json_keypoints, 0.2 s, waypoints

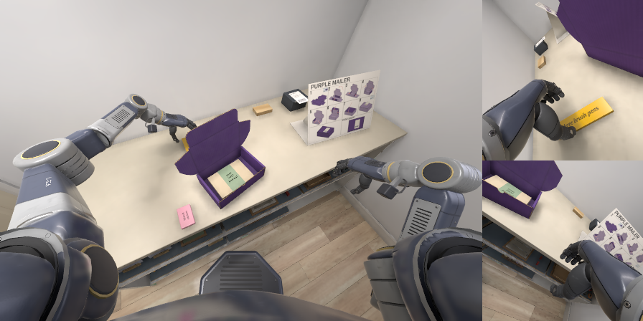R 371 -357 165, 0 0 -100, 91 42 0, 60, tips 15 10 125, 21 85 126, 4 84 125, -12 85 122, -27 87 110. L 645 262 101, 3 -6 -100, -45 89 -7, 68, tips 15 -5 124, 21 -88 125, 4 -88 125, -12 -89 122, -27 -91 109. Base. Head 0 54. Camera 107 0 652, 59 0 -81, 0 -100 0
{"right": {"points": [370.5, -356.5, 284.5, 334.7, -373.9, 164.5, 406.9, -340.1, 164.5], "thumb": [15.0, 9.8, 124.5], "index": [21.1, 84.5, 125.6], "middle": [3.9, 84.3, 125.2], "ring": [-12.4, 85.3, 121.6], "little": [-27.5, 86.6, 109.6]}, "left": {"points": [641.4, 269.5, 220.6, 624.8, 301.3, 98.0, 664.7, 222.9, 103.9], "thumb": [15.2, -5.0, 124.0], "index": [20.7, -88.4, 125.4], "middle": [3.9, -87.9, 125.0], "ring": [-12.4, -88.6, 121.9], "little": [-27.4, -90.7, 108.6]}, "base": [0.0, 0.0, 0.000], "head": [0.000, 0.941]}

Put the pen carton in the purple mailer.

{"right": {"points": [370.4, -356.3, 284.6, 334.5, -373.8, 164.6, 406.8, -339.9, 164.6], "thumb": [15.1, 9.4, 124.5], "index": [21.1, 84.7, 125.6], "middle": [3.9, 85.0, 125.4], "ring": [-12.4, 86.0, 121.7], "little": [-27.5, 86.4, 109.6]}, "left": {"points": [641.1, 269.5, 211.7, 624.4, 301.2, 89.0, 664.2, 223.0, 94.9], "thumb": [15.2, -5.1, 124.0], "index": [20.6, -88.6, 125.4], "middle": [4.0, -87.9, 125.0], "ring": [-12.4, -88.8, 121.9], "little": [-27.6, -90.9, 108.6]}, "base": [0.2, 0.0, 0.000], "head": [0.001, 0.939]}
